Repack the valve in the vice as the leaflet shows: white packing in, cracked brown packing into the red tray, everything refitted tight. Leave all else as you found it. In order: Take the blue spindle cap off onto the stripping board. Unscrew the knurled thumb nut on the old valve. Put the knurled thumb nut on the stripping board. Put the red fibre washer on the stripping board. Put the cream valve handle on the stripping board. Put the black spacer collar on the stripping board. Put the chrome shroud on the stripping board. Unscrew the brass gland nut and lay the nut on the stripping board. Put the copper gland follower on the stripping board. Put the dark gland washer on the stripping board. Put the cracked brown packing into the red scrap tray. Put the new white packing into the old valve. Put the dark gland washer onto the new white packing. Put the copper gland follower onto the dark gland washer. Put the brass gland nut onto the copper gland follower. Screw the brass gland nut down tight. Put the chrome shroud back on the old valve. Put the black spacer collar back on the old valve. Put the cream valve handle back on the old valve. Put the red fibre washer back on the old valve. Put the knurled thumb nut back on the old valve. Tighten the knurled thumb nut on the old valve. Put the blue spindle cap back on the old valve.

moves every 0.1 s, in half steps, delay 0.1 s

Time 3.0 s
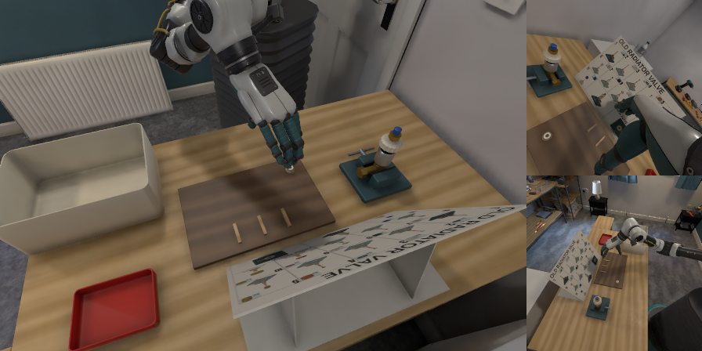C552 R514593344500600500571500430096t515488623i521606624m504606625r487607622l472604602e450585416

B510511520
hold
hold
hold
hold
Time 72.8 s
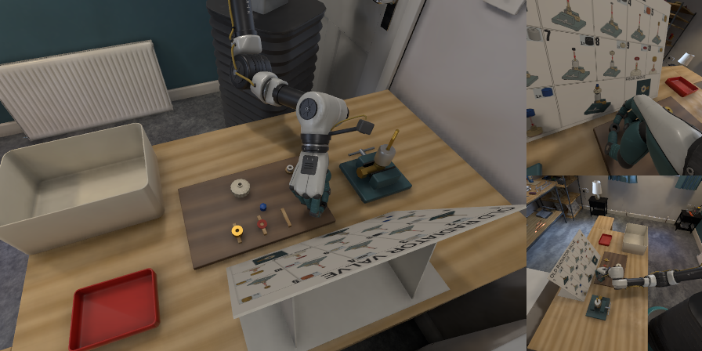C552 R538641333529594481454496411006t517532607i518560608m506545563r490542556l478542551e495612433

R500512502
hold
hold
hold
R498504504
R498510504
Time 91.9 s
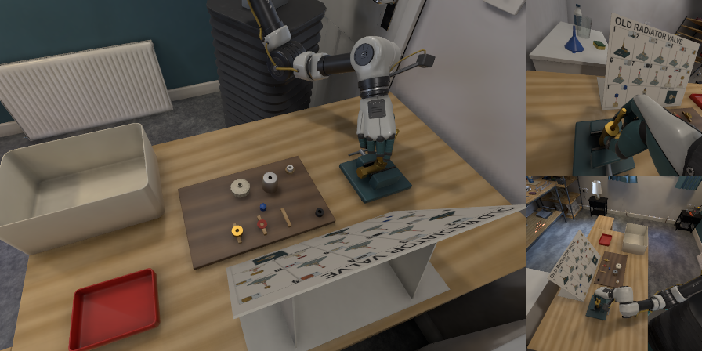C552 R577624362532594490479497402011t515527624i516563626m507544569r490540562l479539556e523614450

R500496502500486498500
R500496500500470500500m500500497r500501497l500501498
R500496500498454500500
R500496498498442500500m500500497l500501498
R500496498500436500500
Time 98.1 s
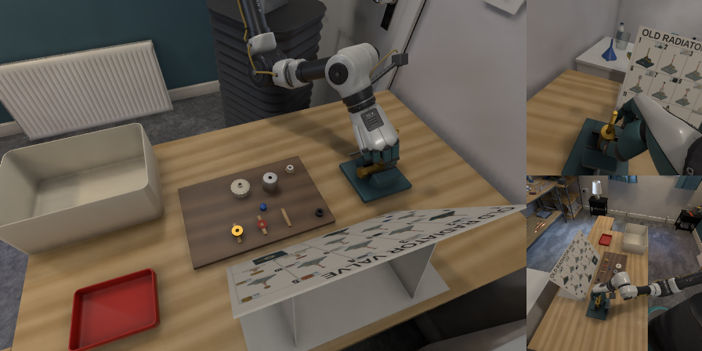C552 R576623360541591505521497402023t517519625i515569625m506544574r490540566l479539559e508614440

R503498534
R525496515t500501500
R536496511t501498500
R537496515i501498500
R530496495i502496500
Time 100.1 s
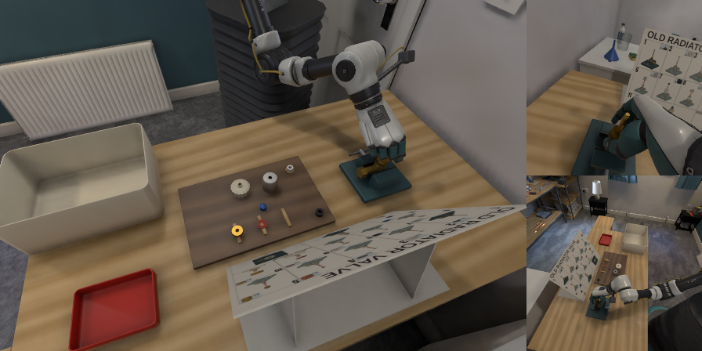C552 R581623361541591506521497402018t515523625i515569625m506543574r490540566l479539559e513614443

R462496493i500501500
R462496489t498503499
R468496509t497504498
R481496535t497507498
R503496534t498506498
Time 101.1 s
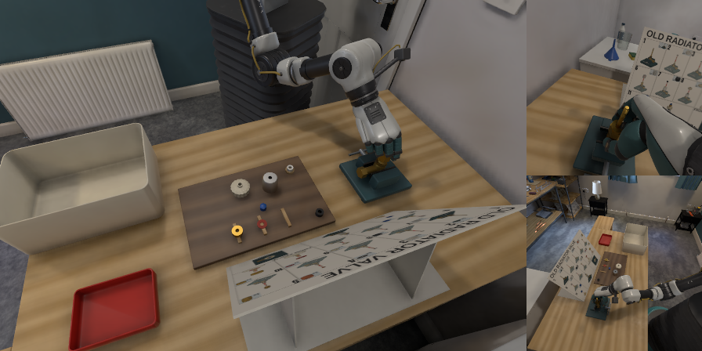C552 R580623365540591505520497402019t515524624i515572625m506543574r490540566l479539559e511616444

R499492470
R480498489i500499500
R464498493i500501500
R460496489t497503499i500501500
R466496509t496504499
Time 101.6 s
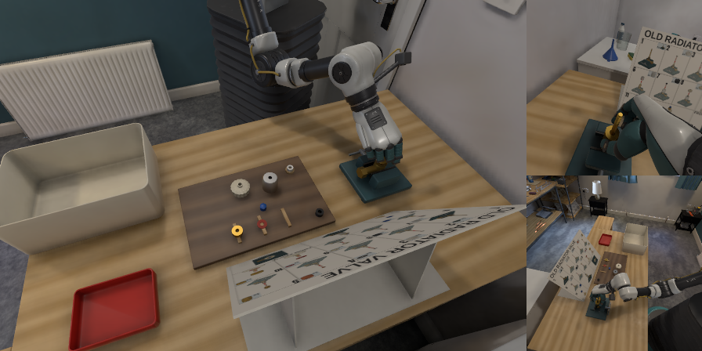C552 R578623360541591506521497402022t518519625i515570626m506543574r490540566l479539559e510614441

R479496535t495507499
R505498534t497506499
R527496517t500501500
R536496511
R537496515
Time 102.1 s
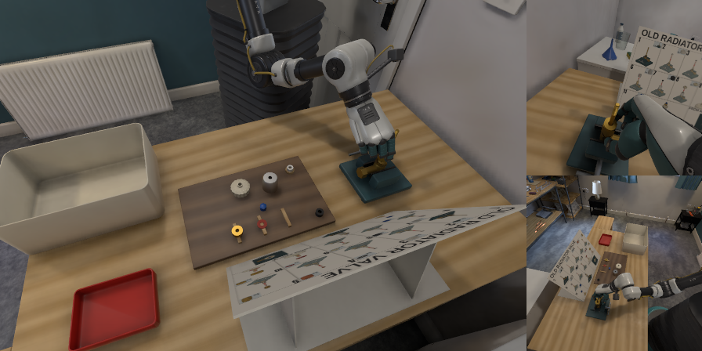C552 R576623364541591505520496402018t514525624i515573626m506543574r490540566l479539559e508616443

R528496493t501499500i501496499
R517494467i501495499
R499494470
R480498489i499500500
R464498493
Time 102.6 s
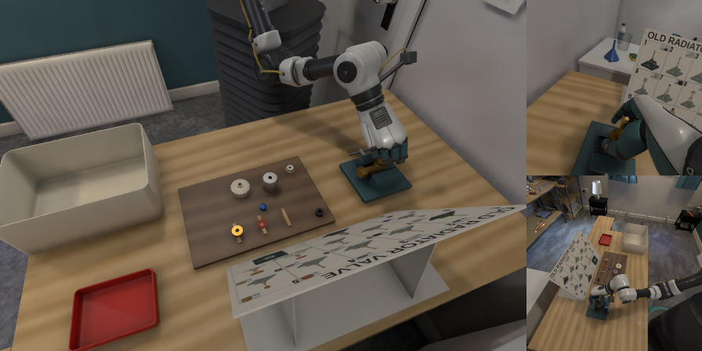C552 R581623361541591506521497402020t517521625i516569625m506543574r490540566l479539559e513613441

R461496485t497503500
R471494483t496505499
R486496491t496508499
Rt498509499
Rt499509499
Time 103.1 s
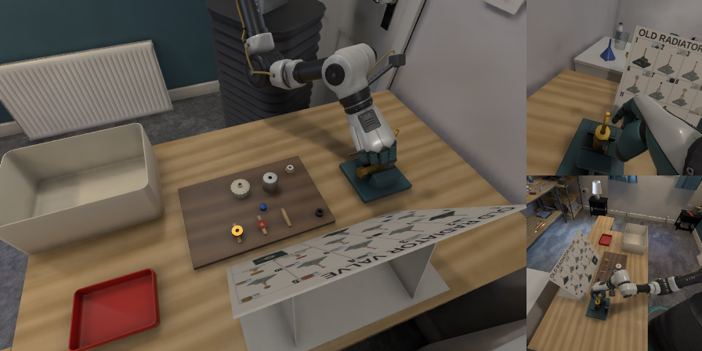C552 R575623358541591506521497402021t513520625i515570625m506543574r490540566l479539559e507614439

Rt501508499
Rt502508499
Rt503507499
Rt504507499
hold
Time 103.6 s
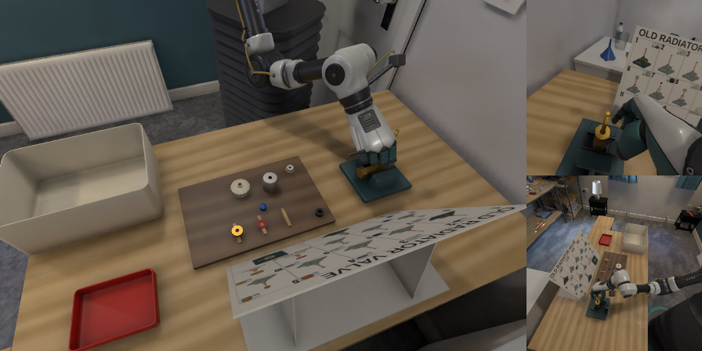C552 R574623358540591506521497402018t512524624i515570625m506543574r490540566l479539559e507614439

Rt505506499
hold
R500496506t506506499
R497496528
R498496546t506505499
R511496538t505503500
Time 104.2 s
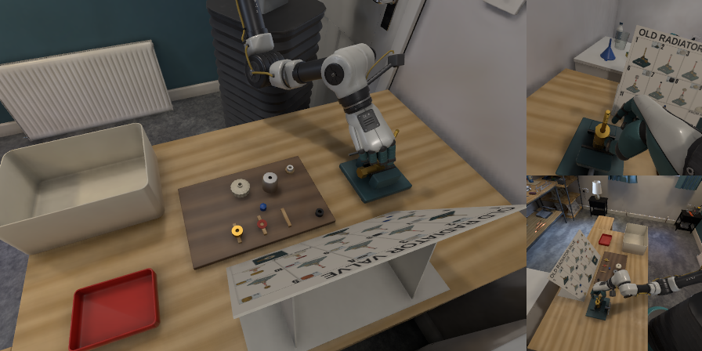C552 R574623360540591505521497402015t514527624i515570625m506543574r490540566l479539559e506615440

R525496515t500497501
R534496511t497495501i501497500
R532496513
R526496491i501496500
R515494467i501495499
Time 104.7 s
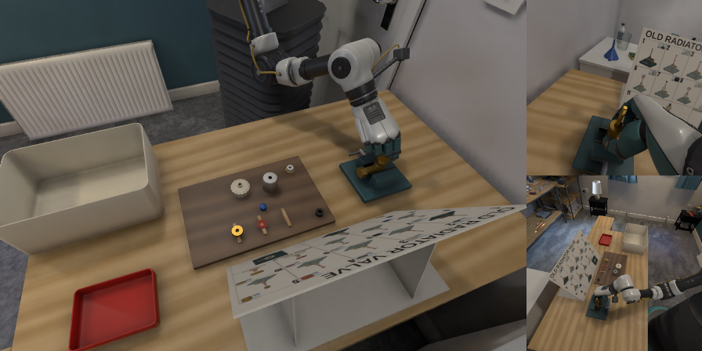C552 R579623365541591505521497402018t516525624i515573626m506543574r490540566l479539559e511616444

R497494472t499499500
R478498491i499500500
R462498493
R462496489
R468496511t496504499
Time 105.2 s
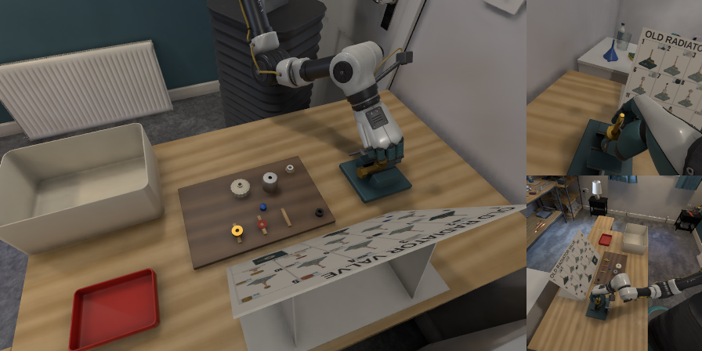C552 R578623361541591506521497402021t518520625i515570625m506543574r490540566l479539559e510614441

R483496537t496507499
R507496534
R527496515t500501500
R536496511t502499501
R534496513i501497499
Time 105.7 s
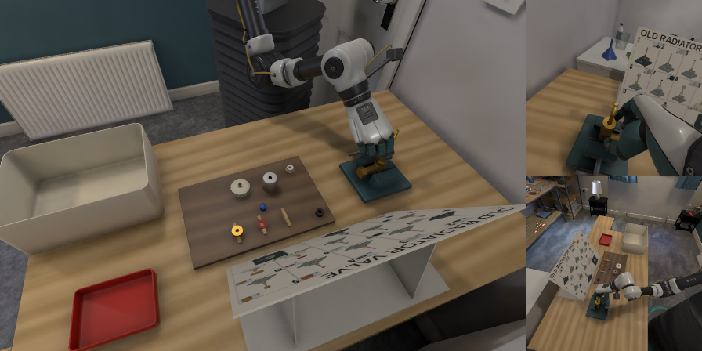C552 R576622364541591505520496402018t513525624i514572626m506543574r490540566l479539559e508616443

R528496491t501499500i502496499
R515494467i501495499
R497494472
R478496489i500500501
R464498493
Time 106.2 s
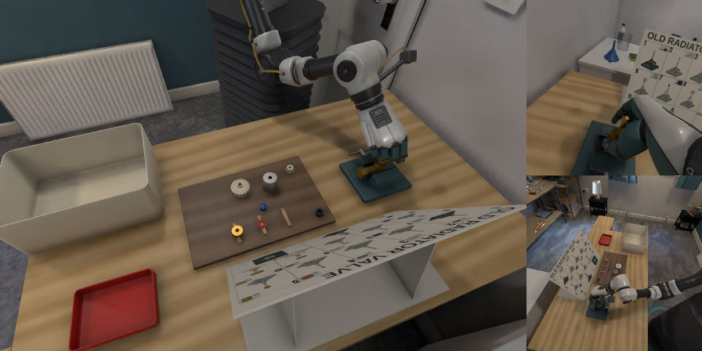C552 R581622361541591506521497402019t516522625i515569625m506543574r490540566l479539559e513613441

R462496489t497503499i500501500
R468496513t496505499
R481496537t496508499
R507498534
R527496515t501501500
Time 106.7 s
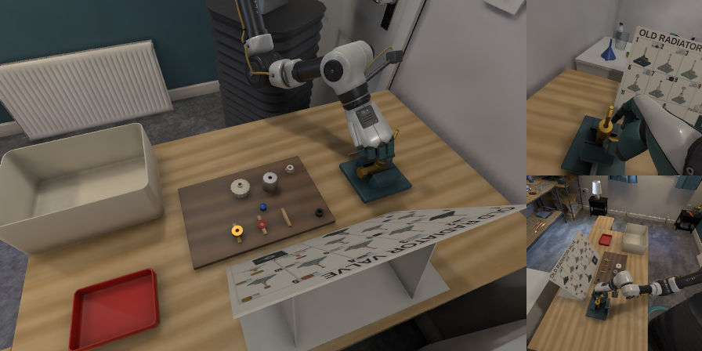C552 R574622363541591505521497402018t514524624i516570625m506543574r490540566l479539559e506616442

R536496511t501498500i500498500
R534496513i500496500
R528496491i500495500
R517494467i501494499
R497494472i500497500
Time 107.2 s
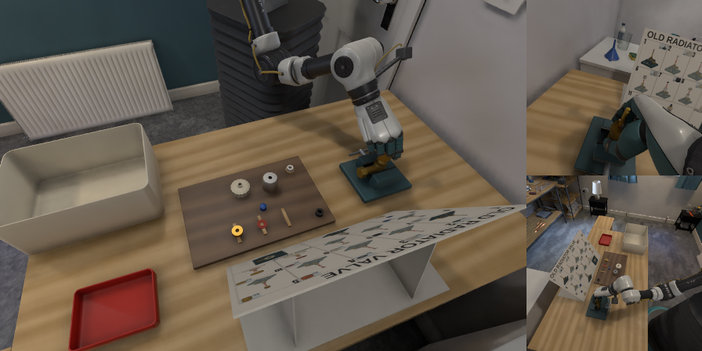C552 R580622364540591505520497402018t514524624i515571626m506543573r490540566l479539559e512615444

R478496489i500501500
R462498491i500501500
R462496489t498504500i500501500
R468496513t497506500
R483496537t497508499
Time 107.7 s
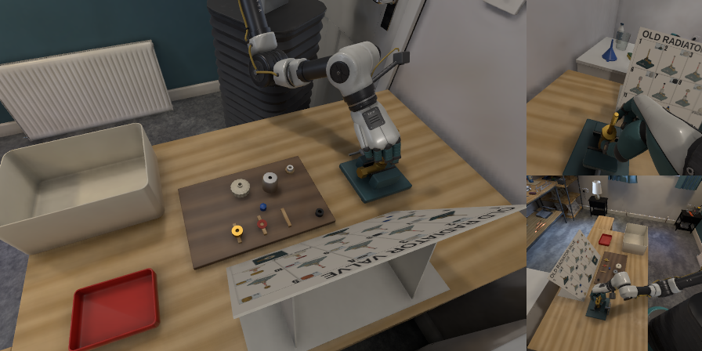C552 R576622360541591505521497402023t517518625i515569625m506543574r490540566l479539559e508614440

R507498534
R527496515t501500500
R536496511
R534496513t501498500
R530496491i501495499
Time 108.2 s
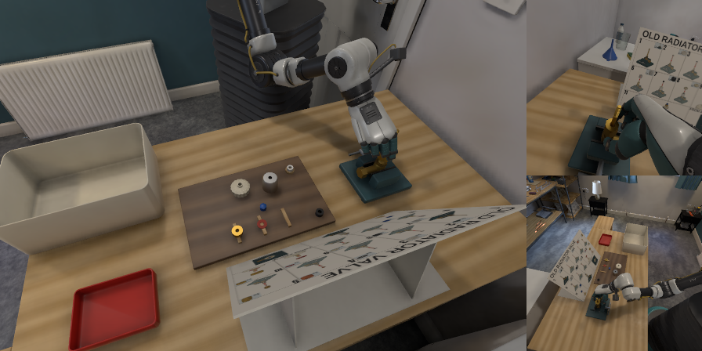C552 R577622364540591505520496402018t515525624i515573626m506543574r490540566l479539559e510616443

R517494467
R497494472
R478498491i499500500
R464498493i499501500
R462496489t497503500
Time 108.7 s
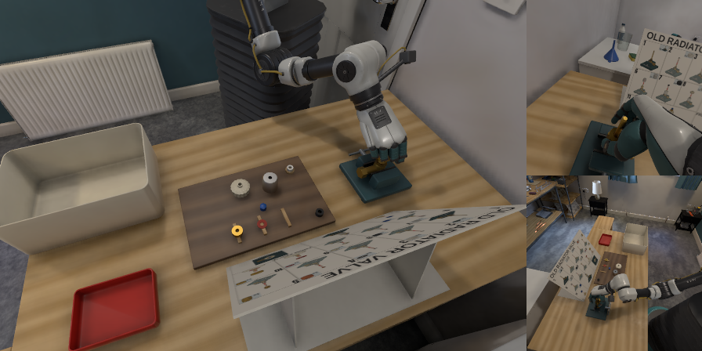C552 R580622361541591506521497402020t518521624i515569625m506543574r490540566l479539559e512614441

R466496511t496505500
R481496537t495507499
R507496534t498505499
R529496515t500501500
R536496511t502499500
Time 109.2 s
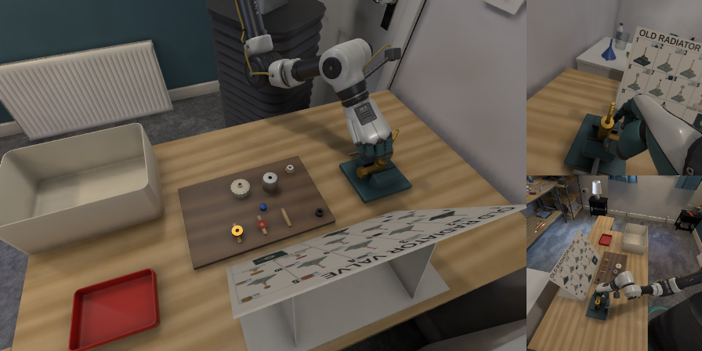C552 R574622364541591505520496402017t513525624i514571625m506543574r490540566l479539559e506616443

R534498513i501497500
R528496491t501499500i502495500
R517494467
R497492472
R478496489i499500500
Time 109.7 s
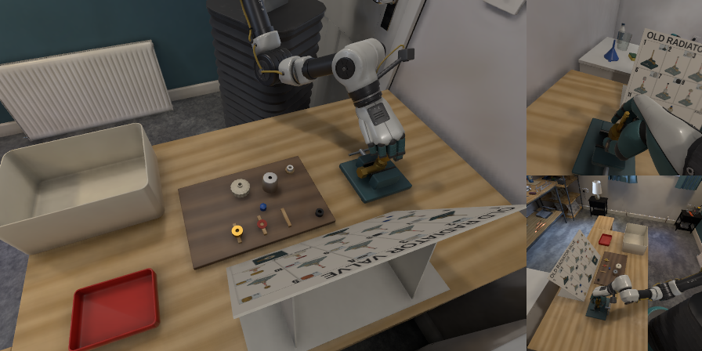C552 R581622362541591505520496402017t515524624i516569625m506543573r490540566l479539559e513614442

R464498491i499501500
R462496489t496503500
R468496513t496505499
R481498537t496508499
R507498534
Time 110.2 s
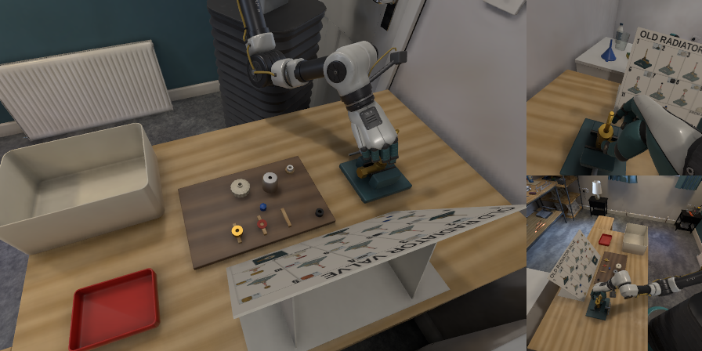C552 R575622360541591505521496402021t515521625i515570625m506543574r490540566l479539559e507615440

R527494515t500501500
R536494511t501499500
R534496513t501498500
R528496491i501495499
R517496467
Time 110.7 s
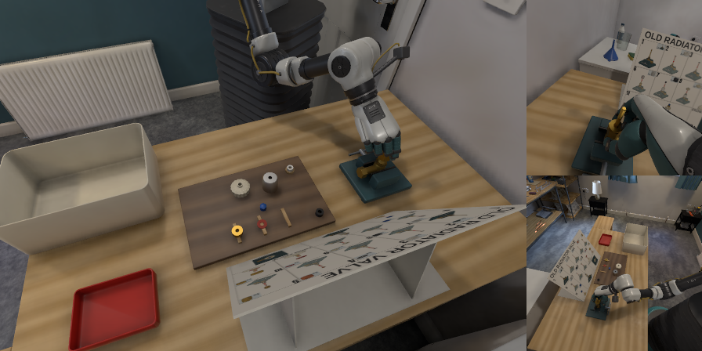C552 R579622365541591505520497402019t515525624i515573626m506543574r490540566l479539559e511616444

R497494472
R478496491i500500501
R462496491t499502500
R461496483i500501500
R473496485t497505500
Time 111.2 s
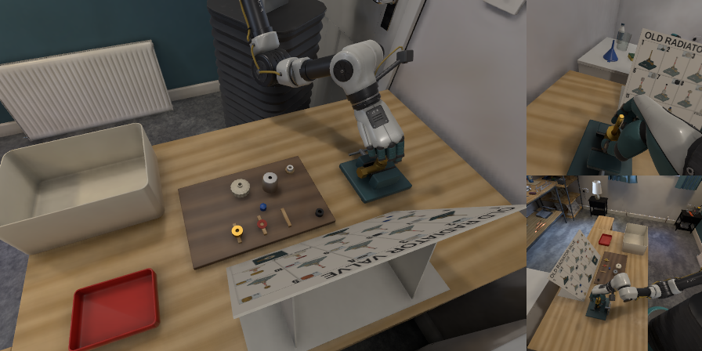C552 R578622361541591506521497402021t518520625i515569626m506543574r490540566l479539559e510614440

Rt498507499
Rt499506499
hold
Rt501503499
R500496502t503503499
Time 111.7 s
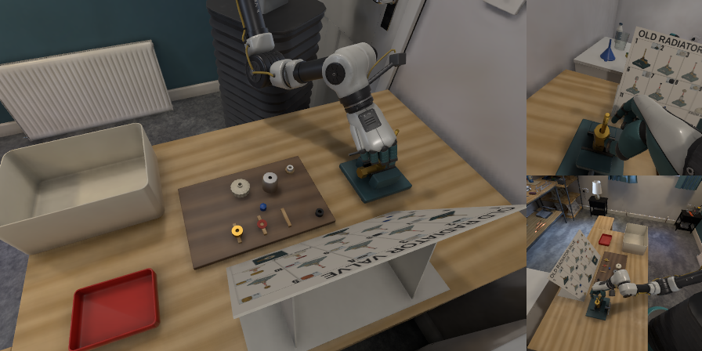C552 R575622358540591505521497402017t512524624i515570625m506543574r490540566l479539559e507614439

Rt503502500
Rt504502500
hold
Rt505502500
hold
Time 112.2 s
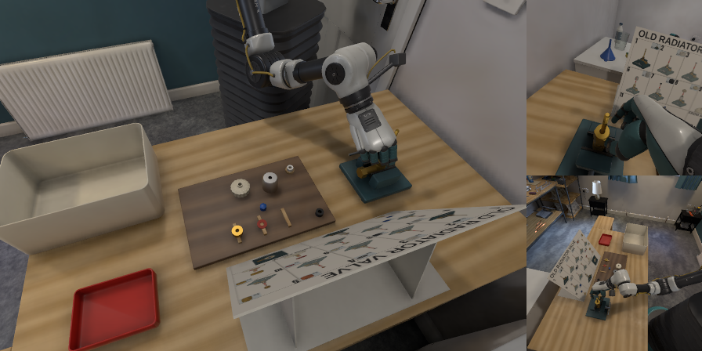C552 R574622358540591505521497402017t512524624i515570625m506543574r490540566l479539559e507614439

R499496520t505502500
R494496544t506502500
R504496544
R519496521t500499500
R532496509t497498500
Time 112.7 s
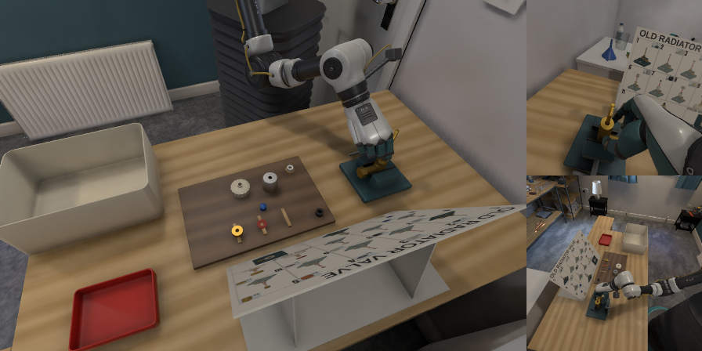C552 R574622364541591505521496402016t518526624i515571625m506543574r490540566l479539559e506616442

R535498515i500497500
R528496501
R521494471i500497500
R505494466
R485496483i499500500
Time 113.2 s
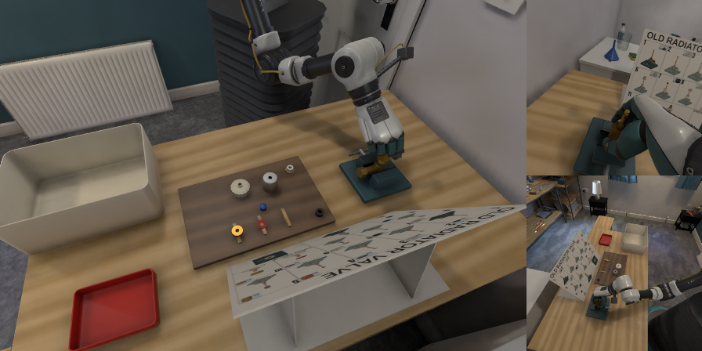C552 R580622363540591505520497402017t516524624i515570625m506543573r490540566l479539559e513614443

R466498493
R462494487t498502500
R480494495498500502500
R505496516498500506500t498507500
R519500525498500510500t500506499
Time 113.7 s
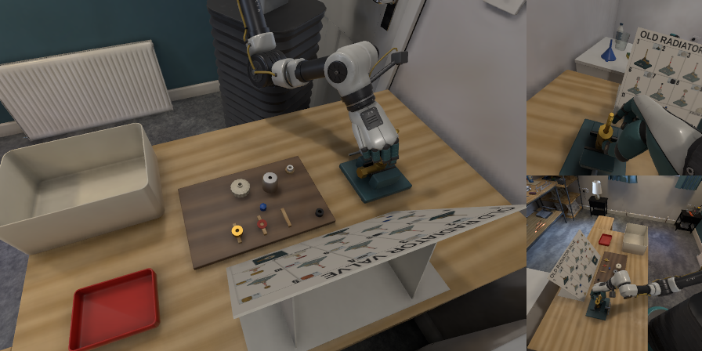C552 R575622359540591505521496402022t514520625i515570625m506543574r490540566l479539559e508614439

R515498519496500510500t501505499i501500500
R504498508498500508500
hold
Rt501499500
hold
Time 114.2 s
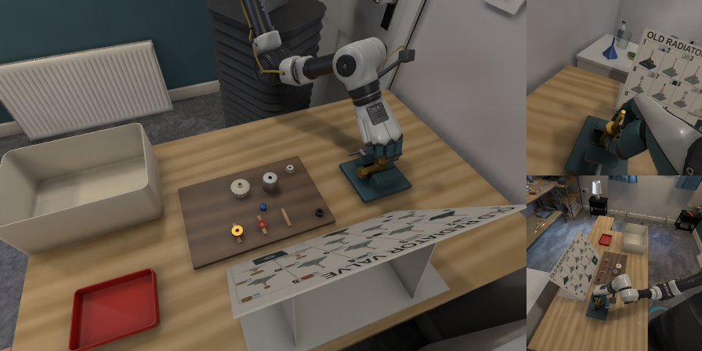C552 R578622362534594504521497402015t514526624i516570626m506543574r490540566l479539559e513614442

Rt500498501i499500500
R502496502498502500500t500503501i499495500
R500496502t500504500
R500496502500504500500t500506500i500494500
Rt500501500i501494500
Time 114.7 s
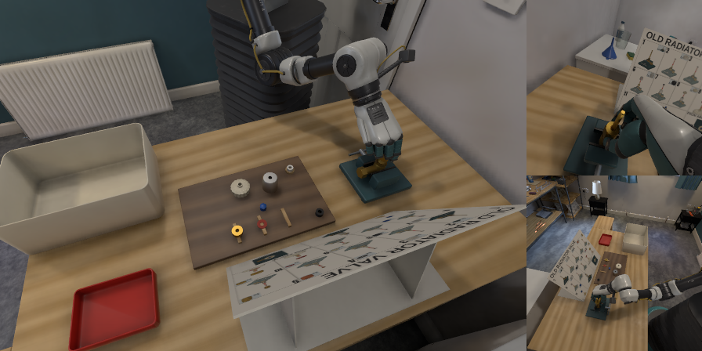C552 R578622362534594503520496402014t515526625i515566626m506543574r490540566l479539559e513614443

Rt500507498i501493498
Rt501517495i502485495m500500497r500500498l500501498
Rt503526491i504478491r500500497l501500497
R500496504t503527491i504478491m500500497r500500497l501501497
Ri504477491m500500497r500500497l501501497
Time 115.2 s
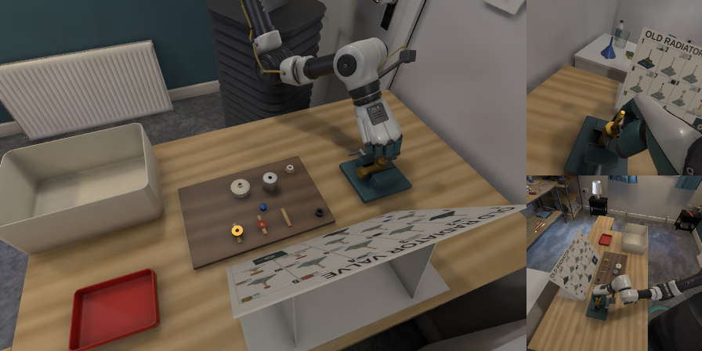C552 R578622362534594504519497402011t515527624i515563625m506544572r490540564l479539558e513614443

Rm500500497r500500497
R500496502498496500500m500500497r500500497l500500498
R500496502498486500500m500500497r500500497l500500498
R500496500500476500500
R500496500500472500500t504526491m500500497r500501497l500501498
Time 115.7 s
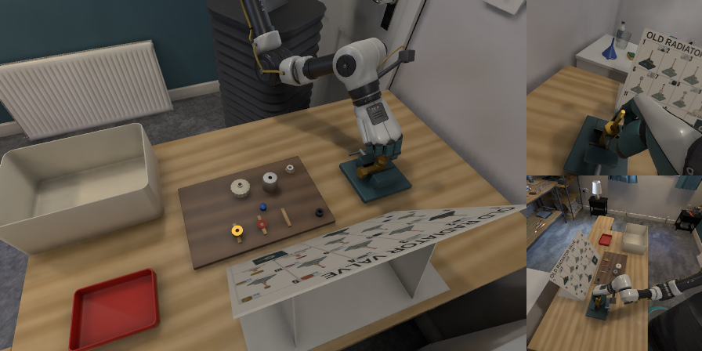C552 R578622362534594504522496403011t515528624i516563625m506544568r490540560l479540554e513614442

R500494500500478500500
R500492502500492498500m500500497l500501498
R500492504500506498500m500501498r499501499
R500492504
hold
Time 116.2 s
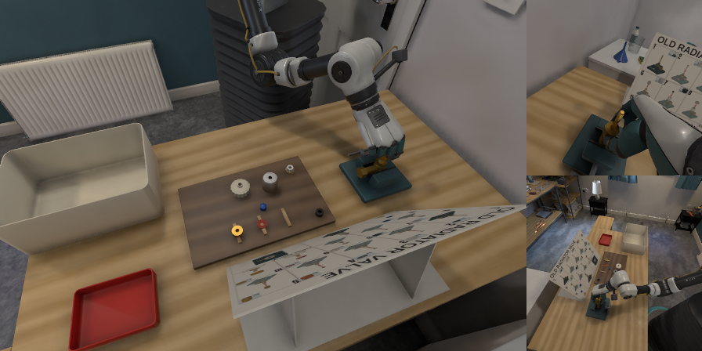C552 R577622362534594509534496406011t515528624i516563625m507544563r490541557l478541551e510613439

R500492502r500502499
R498492502
R498490502
R500488502
R500474502
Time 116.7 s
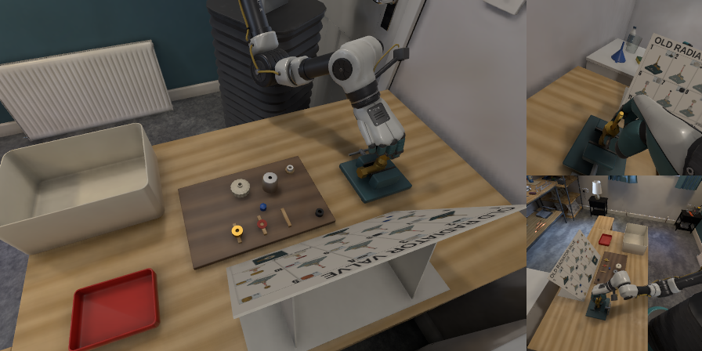C552 R577621362534594508533496406011t515528624i516564625m507545563r490543556l478542551e510613439

R500458502
R500442502
R500432504
R500428504
R500426502
